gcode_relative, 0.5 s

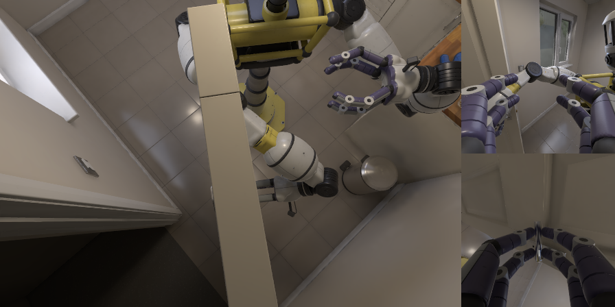R 765 -180 1025, -3 -83 -56, 4 -56 82, 13, tips 29 -19 234, 29 20 235, -29 19 234, -29 -19 234. L 482 112 1436, -12 -99 -7, -99 12 -4, 98, tips 29 61 235, 29 -62 235, -29 -62 235, -29 62 235. Camera 870 -264 2232, -24 2 -97, 12 99 -1

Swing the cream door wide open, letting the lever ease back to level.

T1 G91 G1 X-14.3 Y27.5 Z18.0 A-1.6 B-1.3 C1.9 S46.1
T1 M100 (thumb) 0.0 -16.7 0.7
T1 M100 (index) 0.0 15.8 0.0
T1 M100 (middle) 0.0 16.1 0.8
T1 M100 (ring) 0.0 -14.7 0.8
T2 G91 G1 X0.0 Y-0.1 Z0.0 A0.0 B0.0 C0.0 S87.6
T2 M100 (thumb) 0.0 -5.3 -0.5
T2 M100 (index) 0.0 5.8 -0.4
T2 M100 (middle) 0.0 5.8 -0.4
T2 M100 (ring) 0.0 -5.8 -0.4
